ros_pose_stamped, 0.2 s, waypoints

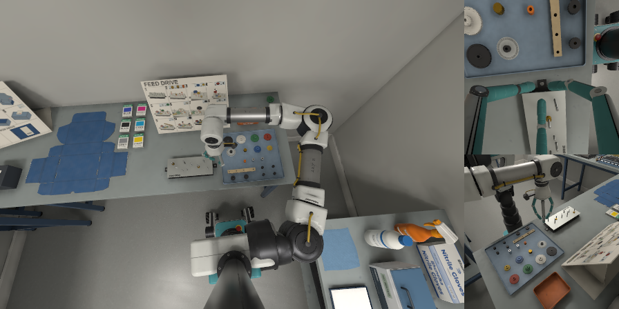R 430 24 906, 0 1 -100, -79 61 0, 25, tips 0 -19 199, 16 9 199, -16 9 199. Base. Camera 110 -11 1787, 36 -4 -93, -12 -99 0
pose: {position: {x: 0.4300, y: 0.0243, z: 0.9064}, orientation: {x: -0.443, y: 0.896, z: 0.003, w: 0.003}}
gripper: {position: 0.0250}
thumb: {thumb_x: 0.0000, thumb_y: -0.0191, thumb_z: 0.1989}
index: {index_x: 0.0164, index_y: 0.0090, index_z: 0.1992}
middle: {middle_x: -0.0164, middle_y: 0.0095, middle_z: 0.1990}
base: {forward: 0.0000, left: 0.0000, turn_left: 0.000}

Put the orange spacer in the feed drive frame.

pose: {position: {x: 0.4317, y: -0.0447, z: 0.9044}, orientation: {x: -0.347, y: 0.938, z: 0.000, w: 0.001}}
gripper: {position: 0.0254}
thumb: {thumb_x: 0.0000, thumb_y: -0.0186, thumb_z: 0.1988}
index: {index_x: 0.0163, index_y: 0.0086, index_z: 0.1991}
middle: {middle_x: -0.0165, middle_y: 0.0095, middle_z: 0.1989}
base: {forward: 0.0000, left: 0.0001, turn_left: 0.000}
